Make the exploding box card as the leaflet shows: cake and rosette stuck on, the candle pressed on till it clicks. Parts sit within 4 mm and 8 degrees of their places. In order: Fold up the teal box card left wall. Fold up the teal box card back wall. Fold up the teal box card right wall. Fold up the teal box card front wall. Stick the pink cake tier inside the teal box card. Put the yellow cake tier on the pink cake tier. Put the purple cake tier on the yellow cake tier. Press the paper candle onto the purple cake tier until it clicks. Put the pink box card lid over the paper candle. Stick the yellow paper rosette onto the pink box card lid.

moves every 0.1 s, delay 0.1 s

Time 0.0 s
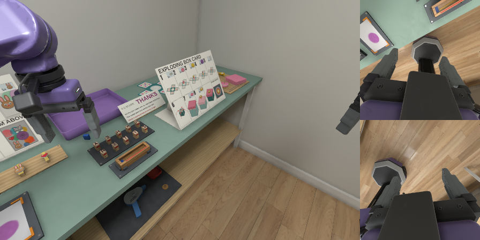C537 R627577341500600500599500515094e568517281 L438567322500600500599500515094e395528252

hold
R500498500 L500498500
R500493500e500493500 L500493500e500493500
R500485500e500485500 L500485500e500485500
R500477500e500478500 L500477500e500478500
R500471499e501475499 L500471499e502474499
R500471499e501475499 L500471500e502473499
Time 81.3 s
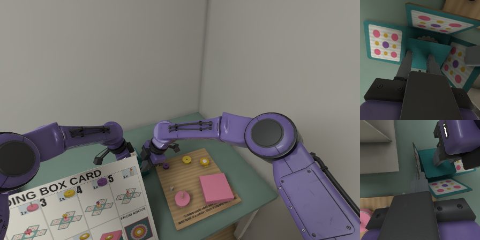C537 R462644355452588494451479584001e548559312 L446656367518598510551500414035e426556292

hold
hold
hold
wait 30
L500498500
L498489498500500501500
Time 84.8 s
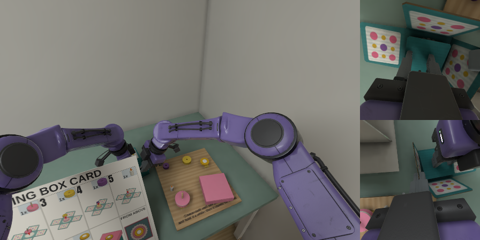C537 R462644355452588494451479584001e548559312 L446657367518598511551500414035e426556292

L496478496499501501500
L495468496499501502500
L496464497
L498463498499500501500
L499467498499500501500
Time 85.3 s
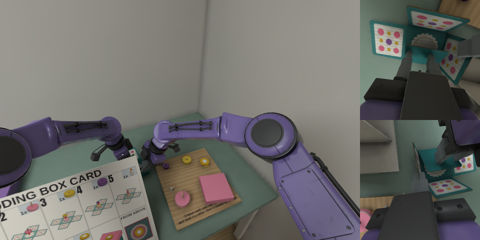C537 R462644355452588494451479584001e548559312 L444645366516598510550501414035e425547288

L497479498498500503500
L494493497497500505500
L489504494496500507500
L483508491495500508500
L478510488494500509500
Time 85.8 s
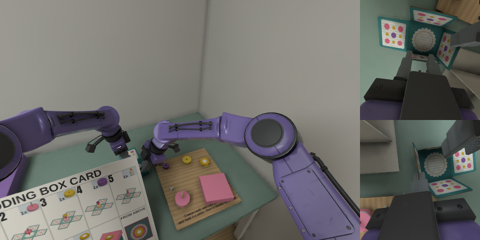C537 R462644355452588494451479584001e548559312 L442638364509599506551501414035e427544287

L478511488494500509500
L484512492
L493510496
L500502501501500499500
L504493503502500497500
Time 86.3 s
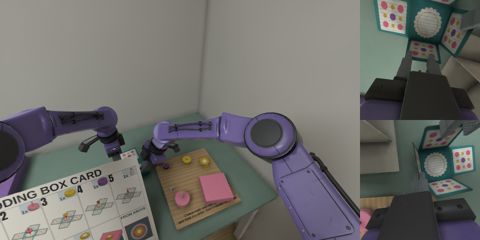C537 R462644355453588495451478584001e548559312 L435638361500600500551500414035e428544288

L506486504503500495500
L505482503503500495500
L503487501
hold
hold
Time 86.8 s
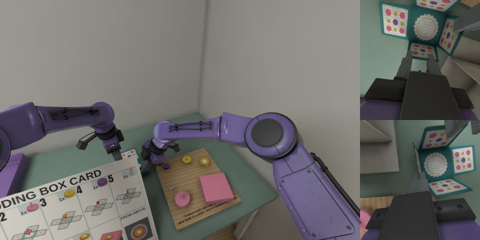C537 R462644355452588494451479584001e548559312 L437633361506600504551500414035e426541285

hold
hold
L500500500
hold
R500500500500500500533
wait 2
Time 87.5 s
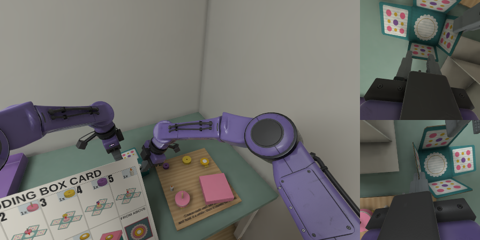C537 R462644355452588494451479584018e548559312 L437633362506600504551500414035e426541285

hold
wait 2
R503494500
R510483501
R515474502
R516471501
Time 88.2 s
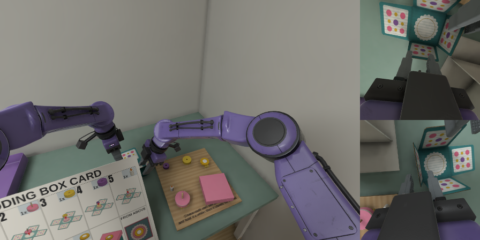C537 R464640355452588494451479584034e552556311 L437633361506600504551500414035e426541285

R514472498 L500499500501506500500
R511474494 L497499501502515500500
R515477483 L495498502504524499500
R524482469 L494499502504529499500
R533488458 L494499502505531499500
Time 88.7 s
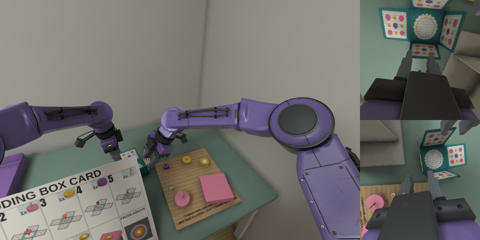C537 R471628351452588494451479584034e561545307 L436633362507600505532503405035e422541284

R537492453 L495499502505532499500
R534495458 L495498502505532498500
R525497467 L494499502504532498500
R515499479 L493499502503532497500
R507500490 L493500502503532496500
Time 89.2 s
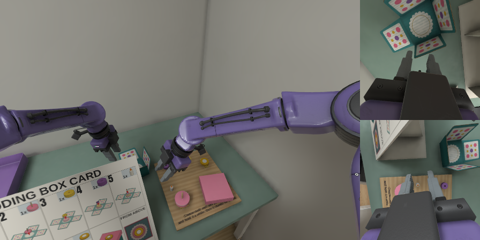C537 R484625335452587495451478584034e573535300 L433632363512599507486509401035e414544283

L493500502503531496500
L493499501503531496500
L494499501503532496500
L494499500502532496500
L494499500502530496500
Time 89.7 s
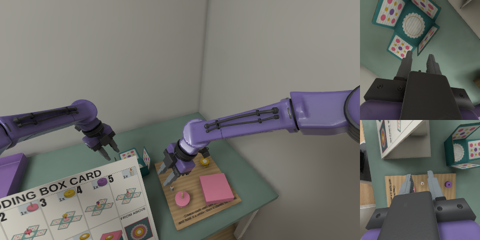C537 R486625332452588494451479584034e575534299 L430632363521598503440515422035e407551283

L495499500501527496500
L496500500501521497500
L498500500
hold
hold
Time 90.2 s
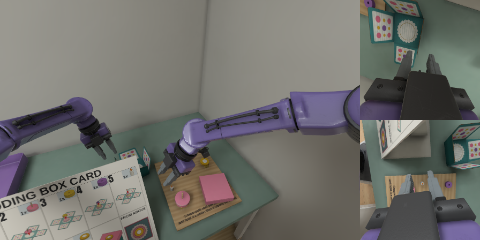C537 R486625332452588494451479584034e575534299 L428632364526596496415521451035e406557285

L504512500500500500500
L507525499
L508532499
L507528499
L505517499
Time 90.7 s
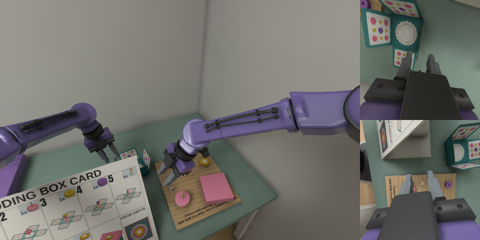C537 R486625332452588494451479584034e575534299 L430640363526596495415521451035e407561287

hold
hold
hold
hold
L500500500500500500466
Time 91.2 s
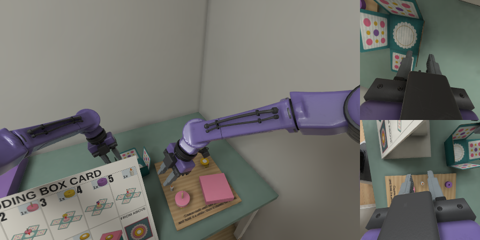C537 R486625332452588494451479584034e575534299 L431643363526596495415521451035e407562287

hold
hold
hold
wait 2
L500500500500499500500
L498500496500491500500
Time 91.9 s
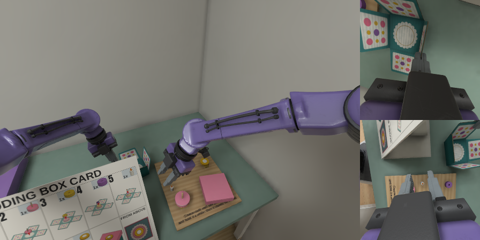C537 R486625332452588494451479584034e575534299 L431643363526596496416521451001e407562287

L496500493500481500500
L496500489500475500500
L497500489500472500500
L499500489500472500500
R501500500 L501500490500471500500
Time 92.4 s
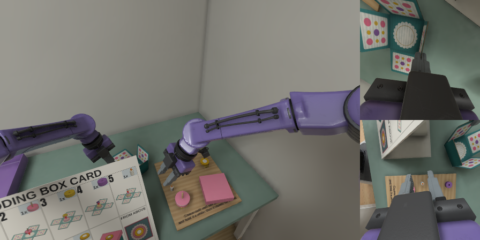C537 R486625332452588494451479584034e575534299 L430643360526596504436521426001e403555283

L502500490500472500500
L504500490500472500500
L505500491500472500500
L506500492500472500500
L507500493500472500500
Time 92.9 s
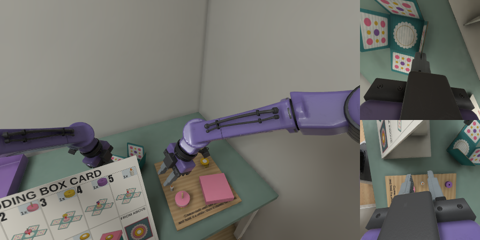C537 R487625332452588494451479584034e575534299 L432643355521596517480521404001e405543278

L508500493500472500500
L506500494500472500500
L503500494500472500500
L501500492499473500500
L501500490499477500500
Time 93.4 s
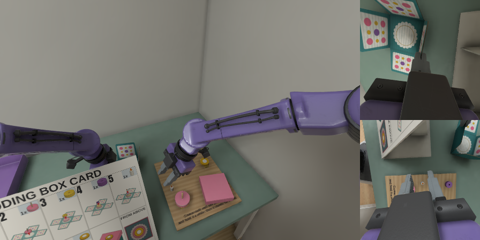C537 R487625332452588494451479584034e575534299 L434643352512596525524521405001e417534277

L501500492500485500500
hold
hold
hold
L499500500500500500534
hold
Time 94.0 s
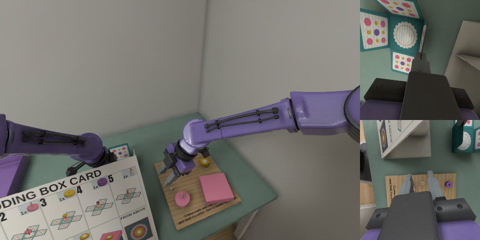C537 R487625332452588494451479584034e575534299 L434643350508596526537521409001e422531276

hold
hold
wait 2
L500498499
L500487496
L499475493
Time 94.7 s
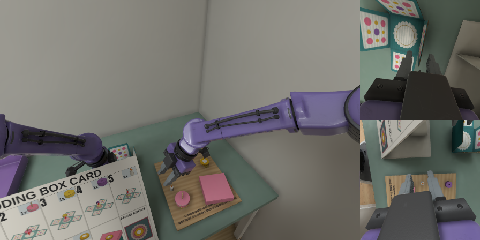C537 R487625332452588494451479584034e575534299 L434643350508596526537521410035e422531276

L498468492
R498500501 L496472492499500500500
R487503508500502500500 L488486497497500501500
R474507518499503501500 L478502503495500501500
R457512529499505502500 L465515508493500502500
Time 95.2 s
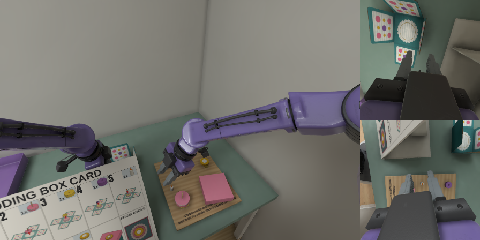C537 R484626334452588494452479585034e571536301 L431632347507597525537520409035e419526270

R446515537499506502500 L454521511491499503500
R440516540499507502500 L448524511490499503500
R441515539500507502500 L447524511490499503500
R451513532500506503500 L448523511490499503500
R464509523 L452521510491499504500
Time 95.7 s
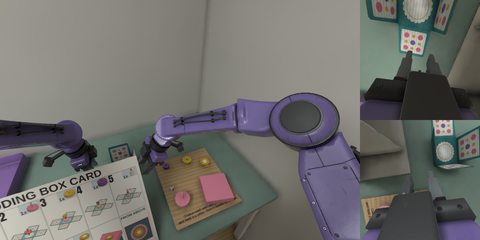C537 R462632348450586496459480589034e552548308 L412641351504599511537509408035e412536277

R480505514500503502500 L463519508493500503500
L475515505495500503500
L488508502
L496503501
L500500500
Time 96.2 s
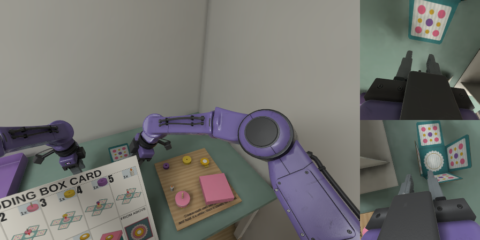C537 R452634355448585498463480591034e543555309 L396649354500600500537500407035e409550283

L500500500500500500500
hold
hold
R494510501500499500500
R488521502
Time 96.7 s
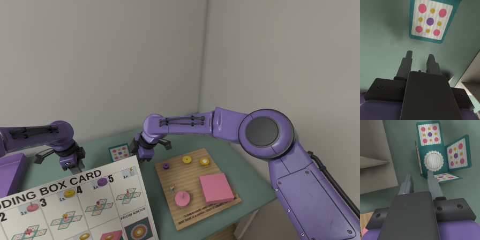C537 R452634355448585498463479591034e543555309 L396649354500600500537500407035e409550284

R485527502500499500500
R486525502
R491516501
hold
R500500500501500500500
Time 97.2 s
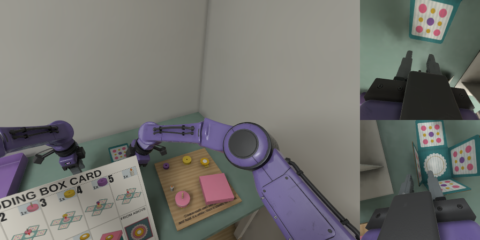C537 R447644355448585497462480590034e537565310 L396649354500600500537500407035e409550283

hold
hold
R500500500500500500466 L502510501500499500500
L503521501
L504527501500499500500
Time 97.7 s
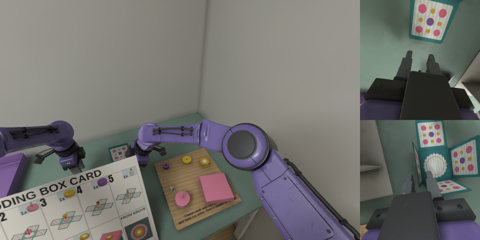C537 R447644356448585498462479590013e537564310 L396650354500600500538500407035e409550284

L503526501500499500500
L503520501
L503513502
L504506502
L504501501
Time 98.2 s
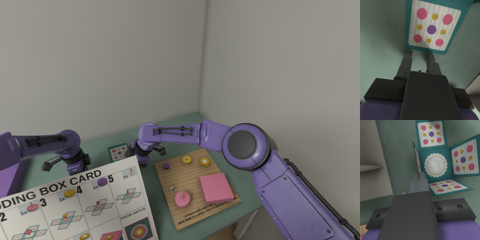C537 R447644356448585498462479590001e537564310 L398660355500600500539500408035e410557287

L505501501
L505500502
L505498502
L505495502
L505491501
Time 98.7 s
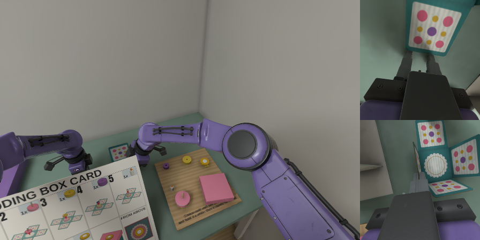C537 R447644356449586498462479590001e537564310 L399660356499600500539500408035e411557288

L506489501
L507485502
L509482503
L512479504
L515477505
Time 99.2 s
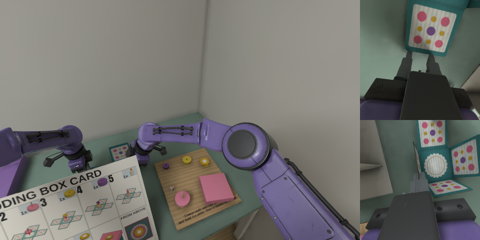C537 R448644356449586498462480590001e537564310 L400655356499600500539501408034e411554287

L516478506
L518480506
L521483508
L525485510
L528488512500500499500
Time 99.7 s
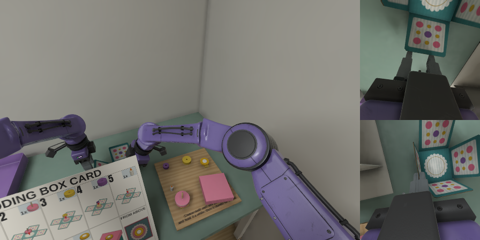C537 R447644356449586498462479590001e537564310 L408644359500600500539500408035e416548286

L530491513501500497500
L531497513502500495500
L530504513504500492500
L529512512504500491500
L527518511504500492500
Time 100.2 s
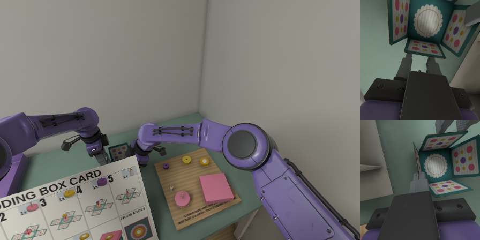C537 R447644356448585498462479590001e537564310 L422642365507600503539500408035e419551288

L523522510503499493500
L520524508503500494500
L515524506502500494500
L511523505502500495500
L506518503
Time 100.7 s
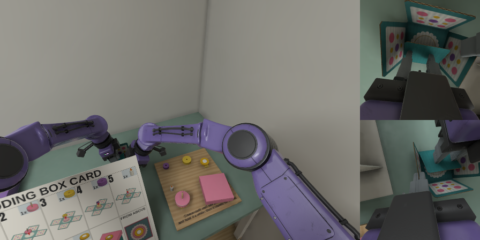C537 R447644356448585498462479590001e537564310 L431651369516598507539500408035e420557291

L504513502
L503507501
hold
hold
hold
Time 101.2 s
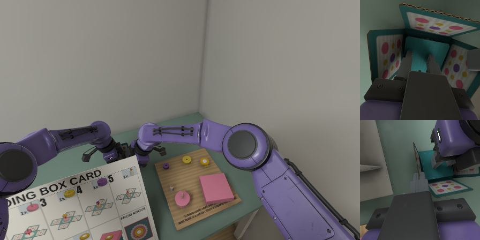C537 R447644356448585498462479590001e537564310 L433657370519598508539500408035e420562292

hold
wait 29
L499498500
L497489499
L495478498500501501500
L494469497
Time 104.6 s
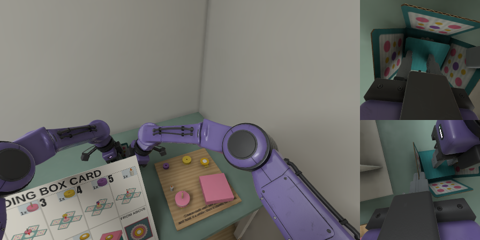C537 R447644356448585498462479590001e537564310 L432653369518598508539500408035e419559291

L496464498499501502500
L497463499499500502500
L498467499499500502500
L497479498498500503500
L494493497498500504500
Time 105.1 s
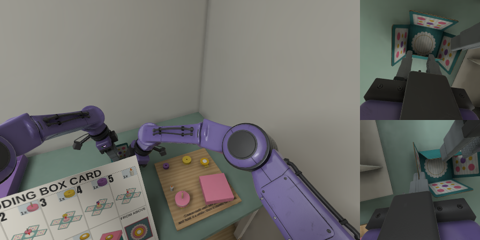C537 R447644356448585498462479590001e537564310 L430638369515599507538501408035e420550288

L488504495497500507500
L482509493496500509500
L477510491495500510500
L476512490496500509500
L484512493497500506500
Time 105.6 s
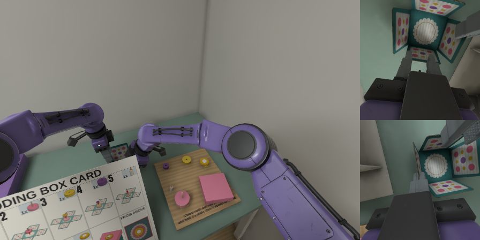C537 R446644356448585498462479590001e536565311 L423638367504600502538500408035e421550289

L493510497
L502499501500500498500
L505488502502500495500
L497477499503500494500
L485469494
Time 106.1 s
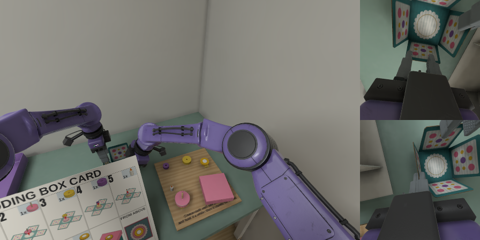C537 R447644355448585498462479590001e537564310 L421635365504600502538500408035e420546286

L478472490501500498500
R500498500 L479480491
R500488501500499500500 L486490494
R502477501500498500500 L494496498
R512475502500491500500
